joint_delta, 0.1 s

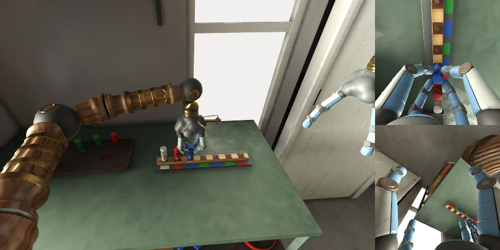R joints 70 104 -75 100 107 -101 -56, 627 -441 312, 0 0 -100, 0 100 0, 195, tips 0 -110 179, 109 0 179, 0 109 179, -109 0 179. L joints 28 86 -87 95 87 -93 121, 701 52 95, 0 -1 -100, -58 -82 0, 33, tips 0 27 179, 26 -1 178, 0 -26 178, -26 0 178. Torso joints 256. Base. Camera 124 7 664, 79 8 -61, 10 -99 0

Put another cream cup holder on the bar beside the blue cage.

Rr500500500 L501505508501506493500501t500500500i501501500m500500500r499499500 B500500500
